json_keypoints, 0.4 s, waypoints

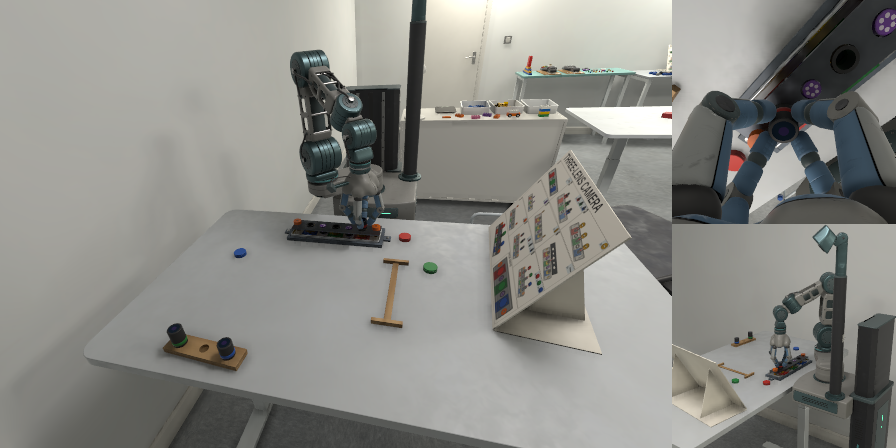R 329 36 68, 0 0 -100, -100 2 0, 28, tips 0 -24 158, 23 0 158, 0 23 158, -24 0 158. Base. Camera 1165 189 568, -82 -23 -52, -23 97 -7
{"arm": {"points": [329.5, 35.5, 188.0, 353.4, 35.4, 67.9, 305.2, 36.6, 68.0], "thumb": [0.0, -23.8, 157.7], "index": [23.2, 0.0, 157.9], "middle": [0.0, 23.5, 158.3], "ring": [-23.9, 0.0, 158.2]}, "base": [0.0, 0.0, 0.000]}

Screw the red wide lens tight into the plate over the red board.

{"arm": {"points": [329.4, 36.2, 187.3, 339.7, 25.6, 67.3, 319.8, 47.8, 67.3], "thumb": [0.0, -14.5, 153.0], "index": [8.7, 0.0, 150.4], "middle": [0.0, 4.4, 149.9], "ring": [-8.1, 0.0, 149.9]}}
